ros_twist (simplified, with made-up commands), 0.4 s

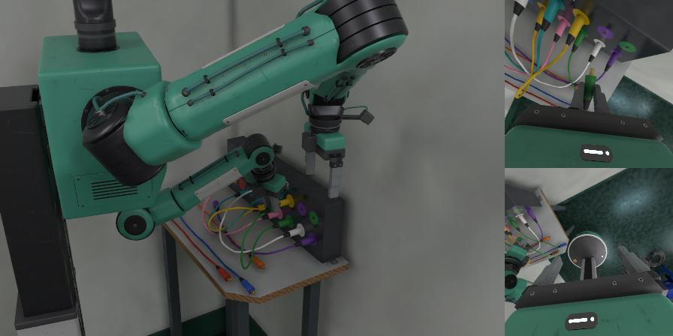R 490 -110 1220, 0 0 -100, 0 -100 0, 110. L 487 195 992, 26 18 -95, 53 -85 -1, 18. Base. Camera 20 -1059 1738, 28 86 -42, 95 -31 0

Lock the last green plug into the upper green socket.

right_twist: {linear: {x: 0.000, y: 0.001, z: 0.000}, angular: {x: 0.00, y: 0.00, z: 0.00}}
right_gripper: {position: 0.110}
left_twist: {linear: {x: 0.170, y: -0.041, z: -0.115}, angular: {x: -0.01, y: -0.01, z: -0.70}}
left_gripper: {position: 0.000}
cmd_vel: {linear: {x: 0.000, y: 0.000}, angular: {z: 0.000}}
